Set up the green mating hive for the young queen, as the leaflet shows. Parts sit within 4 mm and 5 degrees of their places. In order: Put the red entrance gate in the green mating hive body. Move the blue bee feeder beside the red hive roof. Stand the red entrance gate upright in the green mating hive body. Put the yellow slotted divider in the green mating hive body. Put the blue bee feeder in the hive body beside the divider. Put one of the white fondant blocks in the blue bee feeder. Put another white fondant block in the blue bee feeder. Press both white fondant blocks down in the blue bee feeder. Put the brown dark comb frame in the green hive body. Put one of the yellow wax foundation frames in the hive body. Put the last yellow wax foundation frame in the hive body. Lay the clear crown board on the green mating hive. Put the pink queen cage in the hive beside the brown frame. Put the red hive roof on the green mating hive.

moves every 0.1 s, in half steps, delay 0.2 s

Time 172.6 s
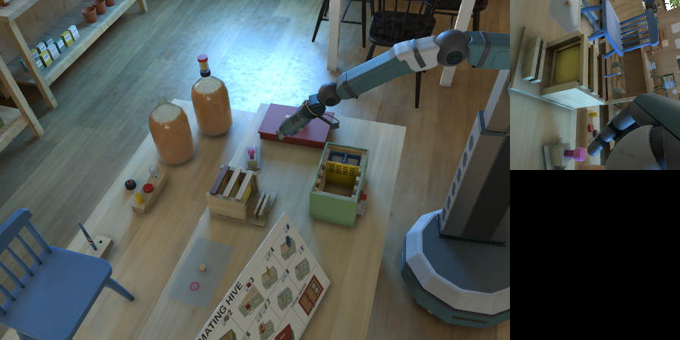C548 R505773531480588542410500456016t515525624i515568625m506543574e619686517

B553497468
B557497466
B560497467
B564496464
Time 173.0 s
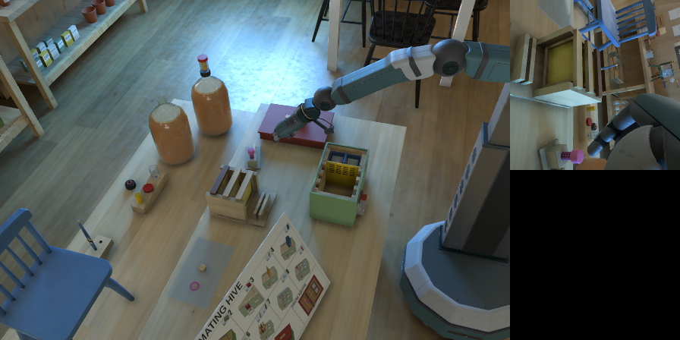C548 R501773529483588544407500464016t515525624i515568625m506543574e613686505

B567496464
B570496465
B572496466
B574496463
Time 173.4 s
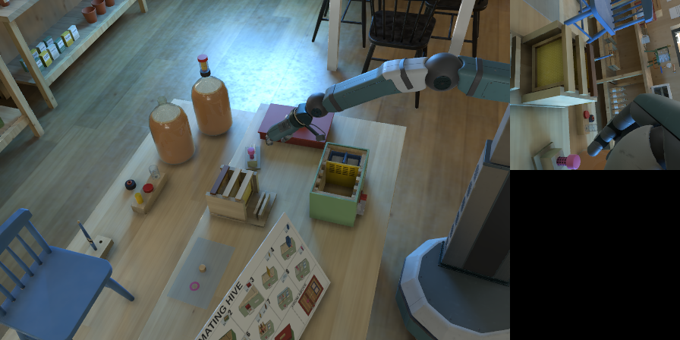C548 R496773526488588545404500474016t515525624i515568625m506543574e605686490

B576496463
B577496463
B578496462
B579496462
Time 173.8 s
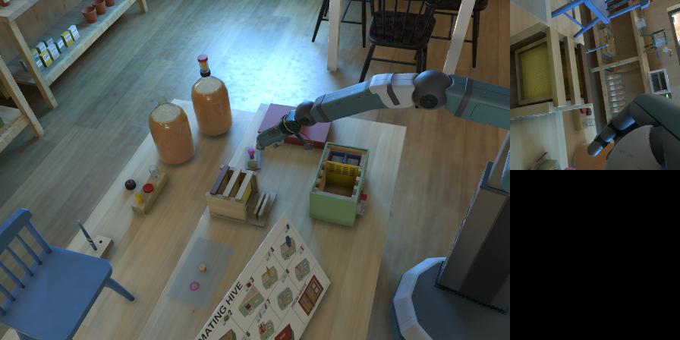C548 R488773520493588546401500484016t515525624i515568625m506543574e593686472

B579496462
B578496462
B577497462
B577497463
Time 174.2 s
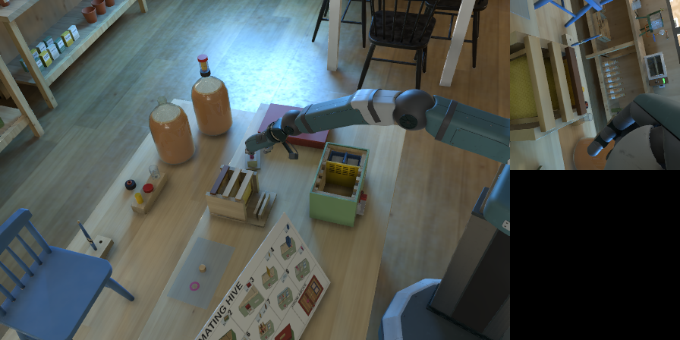C548 R479773514498588547400500496016t515525624i515568625m506543574e578686455

B575497464
B574497463
B572497465
B569497467
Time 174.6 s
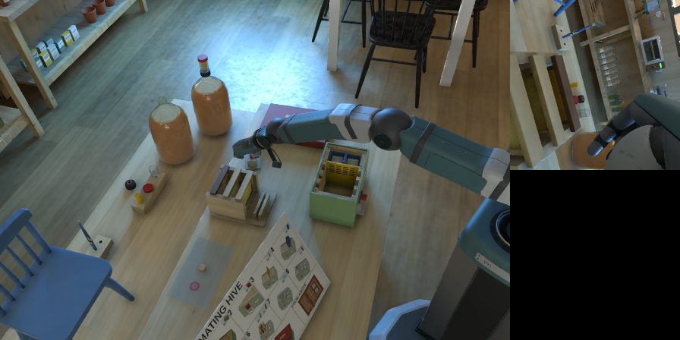C548 R471773510504588547400500508016t515525624i515568625m506543574e562686440

B566498469
B563498471
B559498472
B555498473
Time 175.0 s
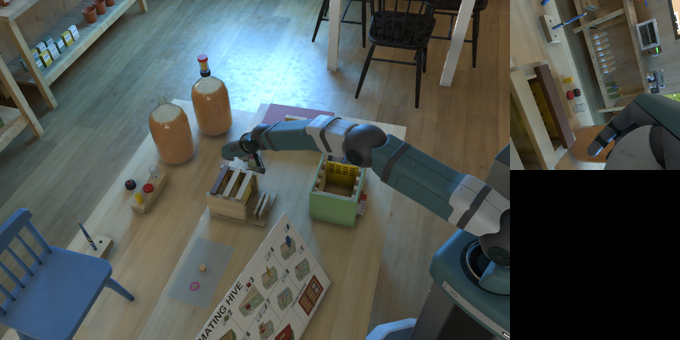C548 R462773507509588546402500518016t515525624i515568625m506543574e545686428

B551499477
B547499480
B543499481
B538500482
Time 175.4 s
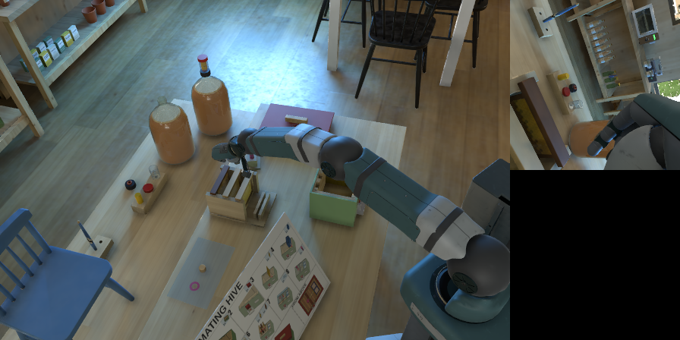C548 R455773506513588545404500527016t515525624i515568625m506543574e531686420

R498500499 B533500486
B528500488
B523500489
B517500493
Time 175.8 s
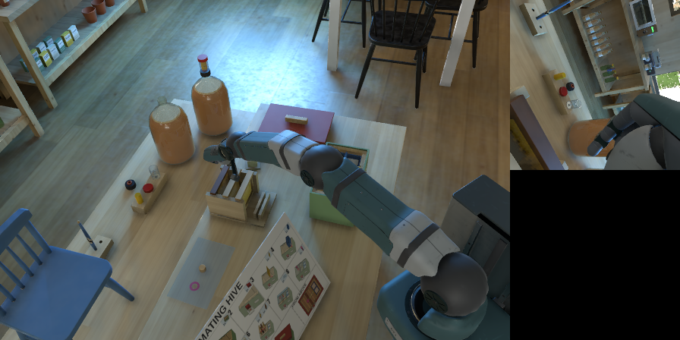C548 R449773505515588544405500532016t515525624i515568625m506543574e521686414

B512500494
B506500496
hold
hold
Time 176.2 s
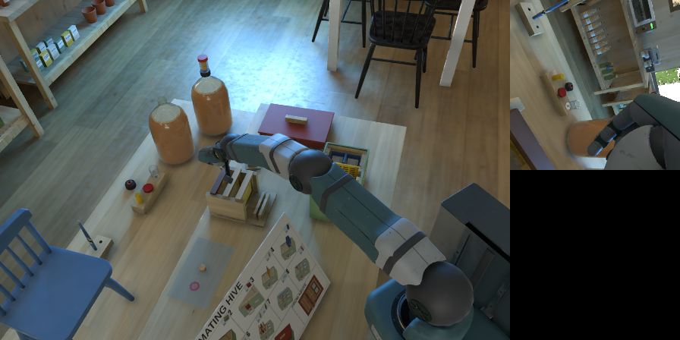C548 R446773504516588544406500534016t515525624i515568625m506543574e515686412

hold
hold
hold
hold
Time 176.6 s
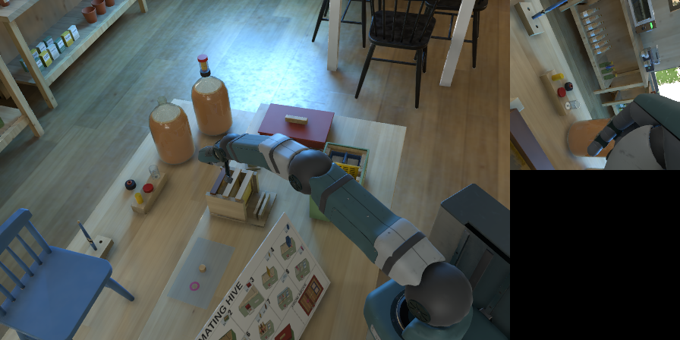C548 R446773504516588544406500534016t515525624i515568625m506543574e515686412

R499526493
R496550485
R497560483500498500500
R499554488
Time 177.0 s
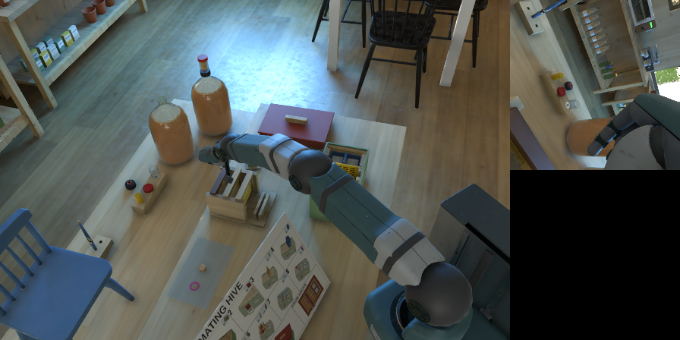C548 R446774504516588544406500534016t515525624i515568625m506543574e515687412

R501540494
R497528497
R496518498
R498516499
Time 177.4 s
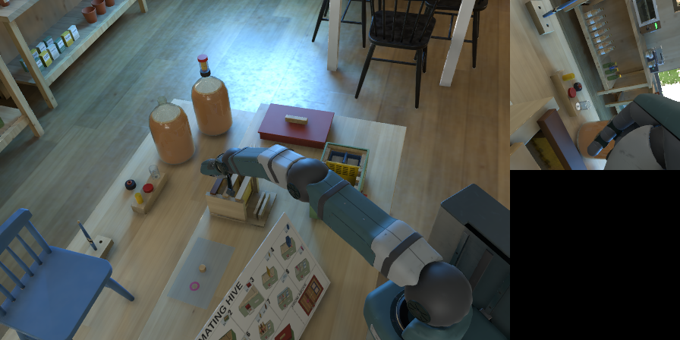C548 R446785501516588544406500533016t515525624i515568625m506543574e514693412

R500508500
hold
hold
Rt500505500i500496500
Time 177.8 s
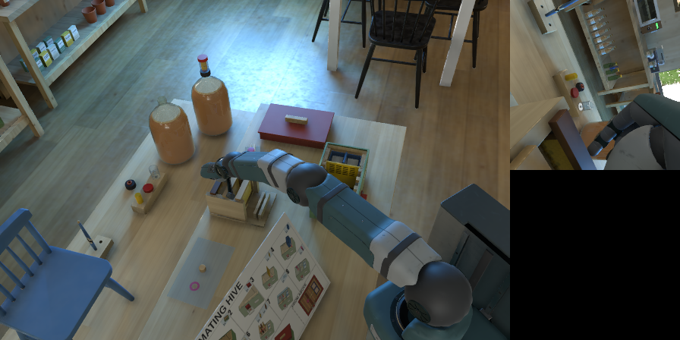C548 R446789501516588544406500533016t515525624i515568625m506543574e514697412

hold
Rt500505500i500496500
Rt500504500i500496500
Rt500504500i500496500
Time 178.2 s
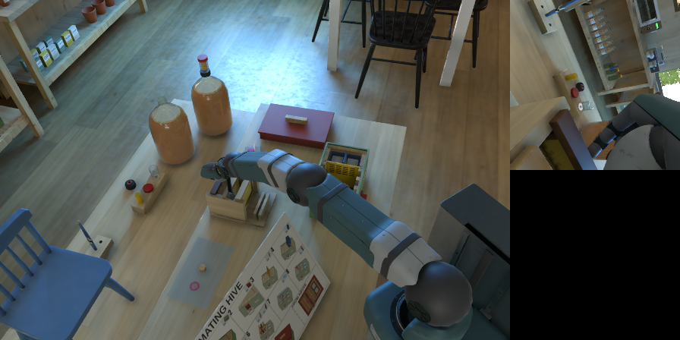C548 R446789501516588544406500533010t516529624i515565625m506543574e514696412

Ri500496500
Rt500503499i500496499m500500499
Rt500508497i501492497m500500497
Rt501512496i502488496
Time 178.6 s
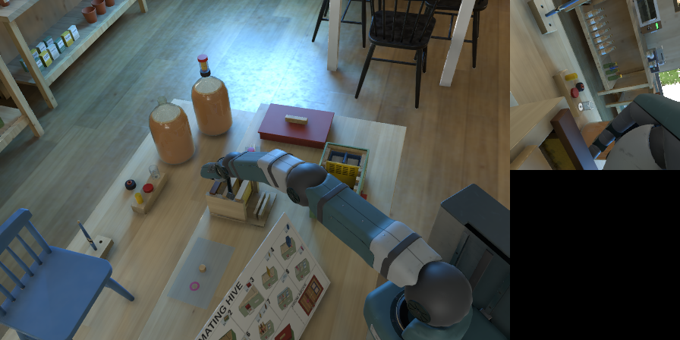C548 R446789501516588544406500533007t515531625i515563626m506543574e514696412

Rm500500497
R500498500t501513496m500500497
R500490500m500500497
R500478500t501512497m500500497
R500460500
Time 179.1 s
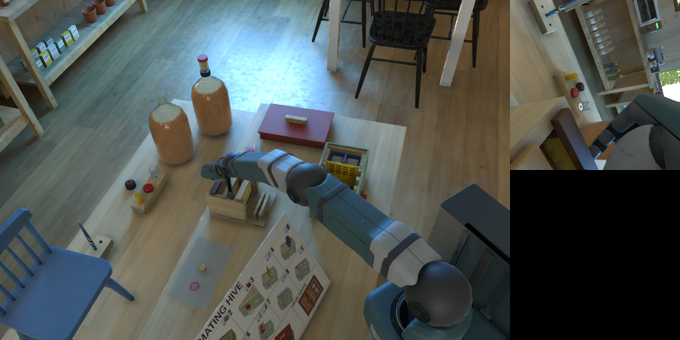C548 R446789501516588544406500533005t516532624i515562625m507543570e514696412

R500442500i502488496m500500497
R500420500
R499404497m500500497
R486398487500498500500
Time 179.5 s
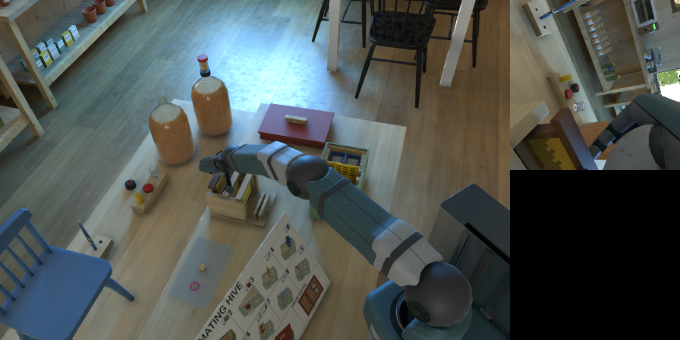C548 R446780501516588544406500533006t516532624i516562625m507544567e514690411

R470406473500494500500m500501498
R446430454500490500500
R428456436498486499500
R419474428498484499500
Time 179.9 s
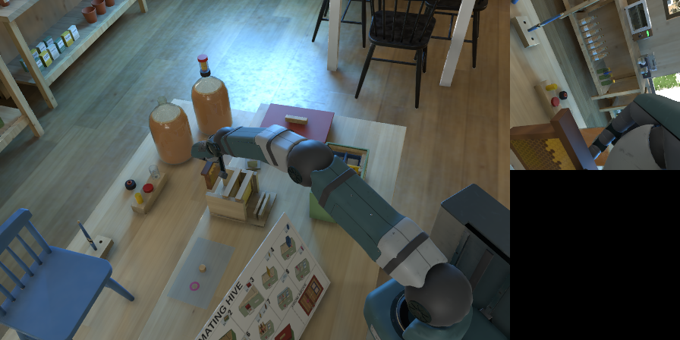C548 R441760498514588545405500531006t516532624i516562625m507544564e515675408

R419482423500484500500
R420482420500484500500
R423482414500484500500
R425482413500484500500
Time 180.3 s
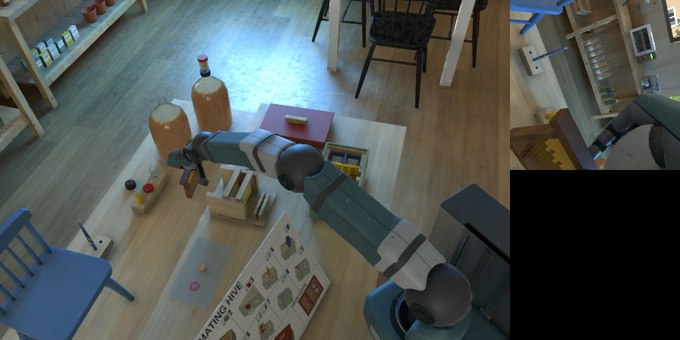C548 R425755483509588546402500520006t516532624i516562625m507545564e509671401

R433484416500484500500
R457490445500490500500
R482496476
hold
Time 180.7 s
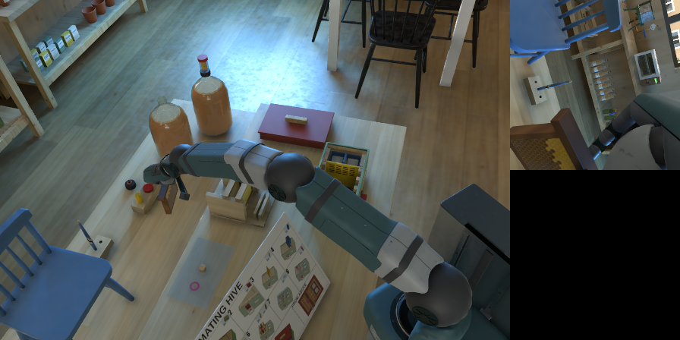C548 R411751466504588547400500509006t516532624i516562625m507545564e504670394

hold
R507500508504498502500
R515500516506498501500
R515500516
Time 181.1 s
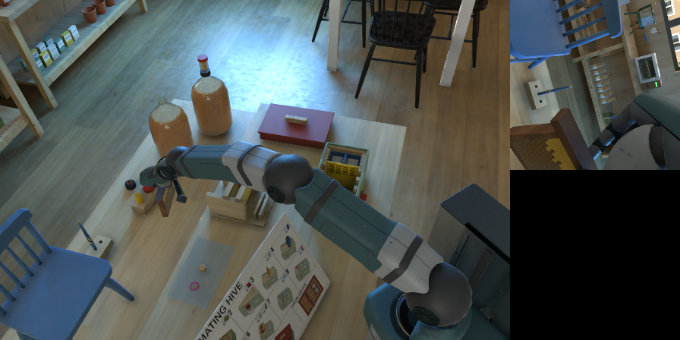C548 R410751465504588547400500508006t516532624i516562625m507545564e503669393

R506498507502500501500
hold
hold
R504500502 B499500501
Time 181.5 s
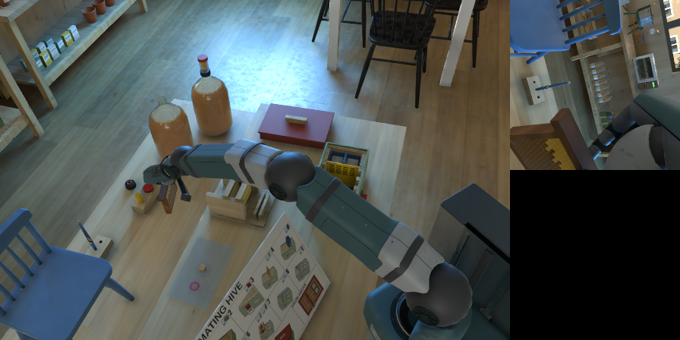C548 R412751467503587549400499508006t516532624i516562625m507545564e504668394

B495500503
B486500507
B475500512
B465499517
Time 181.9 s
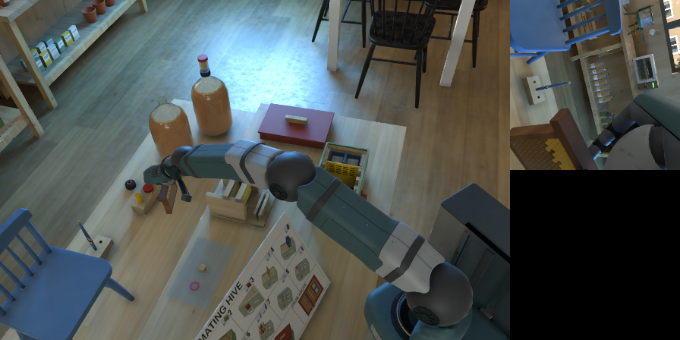C548 R413751467503587549400499507006t516532624i516562625m507545564e504668394

B456499521
R499498497 B447499525
B440499527
B435498532
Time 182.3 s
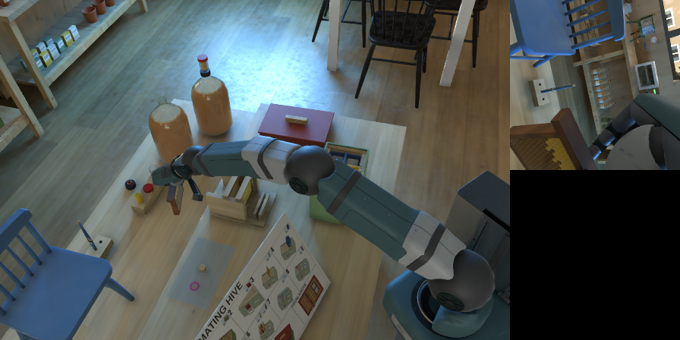C548 R420751466500587549400499502006t516532624i516562625m507545564e514668397

B431498534
B428498535
B428498534
B429498535
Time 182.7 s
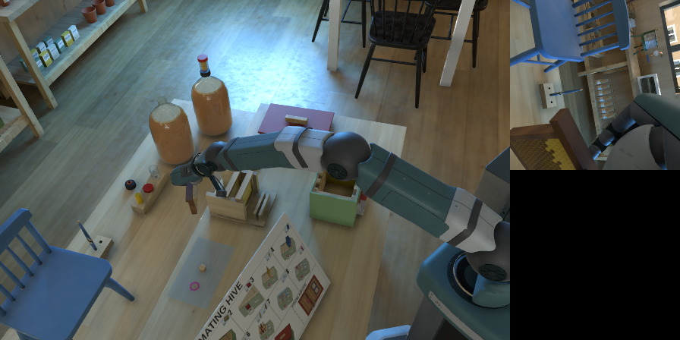C548 R433751466496587549400499493006t516532624i516562625m507545564e532668405

B432498534
B436498531
B441498528
B447499525
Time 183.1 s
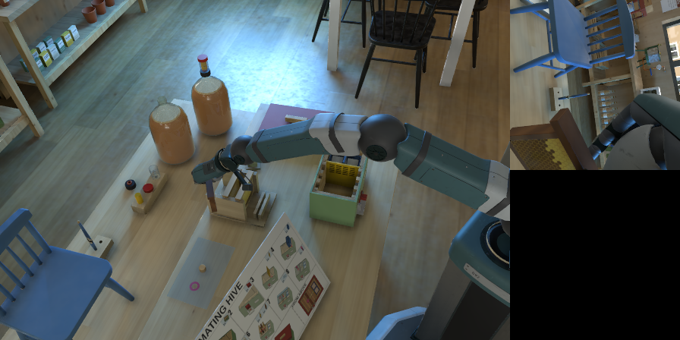C548 R447751467491587548402499483006t516532624i516562625m507545564e551668417

B456499521
B466499517
R498500499 B476499512
B487500506
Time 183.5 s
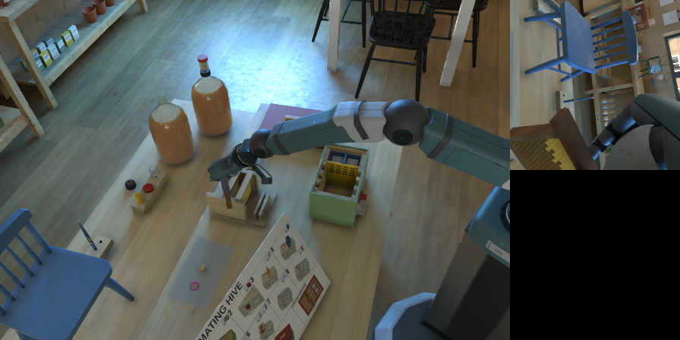C548 R456751469487587548403499476006t516532624i516562625m507545564e565668427

B494500502
B495500503
B491500506
B485499511
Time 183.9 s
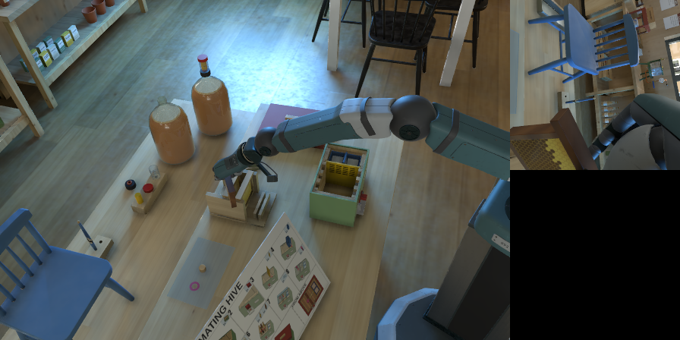C548 R459751470487587548403499475006t516532624i516562625m507545564e569668430

B479499514
B473499516
R500500500 B468499517
B463499521
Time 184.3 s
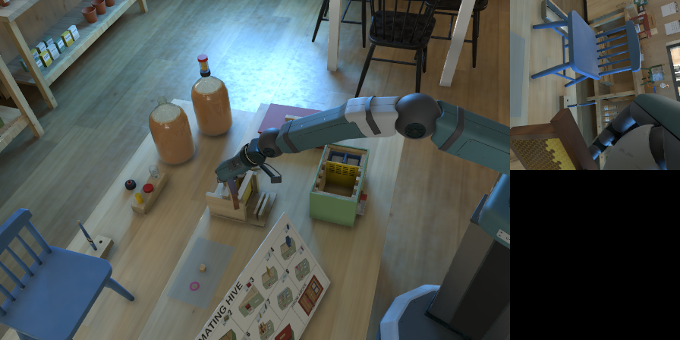C548 R461751468485587547404499471006t516532624i516562625m507545564e573668432

B459499524
R501498498 B454499528
B449498531
B444498534
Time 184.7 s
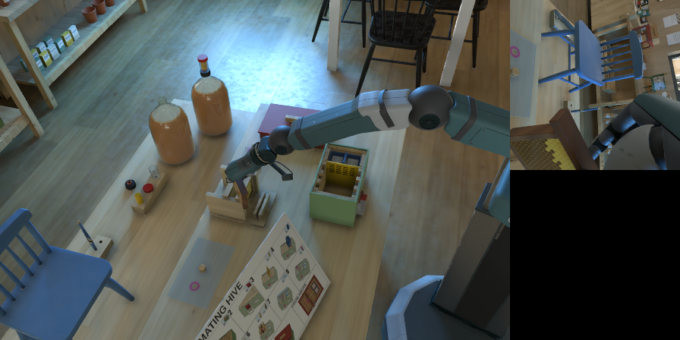C548 R468751468482587546406499465006t516532624i516562625m507545564e581668438

B441498536
B438498537
R499500497 B434497541
B431497543
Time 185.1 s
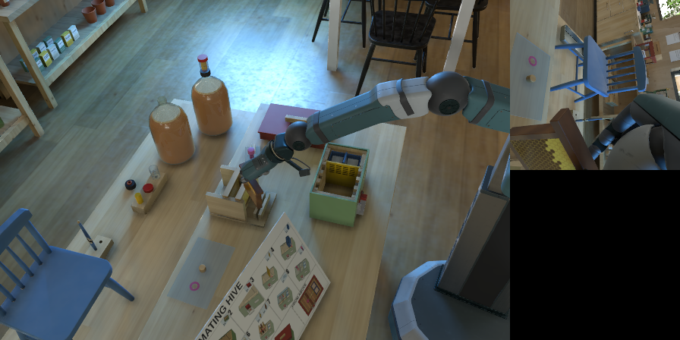C548 R478751467478587544410499456006t516532624i516562625m507545564e593668449

B429497544
B427497544
B425497546
B423496547
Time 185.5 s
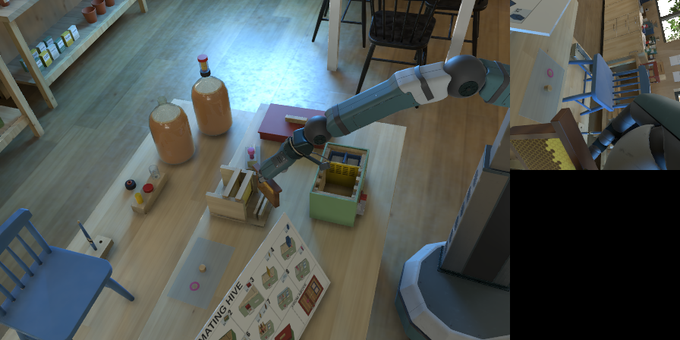C548 R490751467472587541417499445006t516532624i516562625m507545564e606668463

B422496548
B421496548
B422496546
B422496547
